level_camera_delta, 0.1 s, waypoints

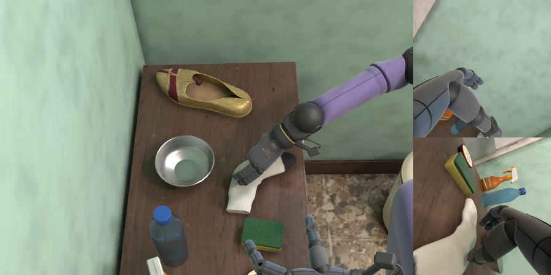R 30 1181 679, -52 83 19, -60 -20 -78, 54, tips 17 8 107, 26 78 107, 7 78 107. L 66 791 333, -41 11 91, 91 -5 42, 83, tips 17 11 104, 26 -92 107, 7 -92 107. Camera 1228, -5 83 55, 100 6 0

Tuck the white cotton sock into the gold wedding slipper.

R501505501501499501505t500494499i500499500m500499500 L500500500500500500500
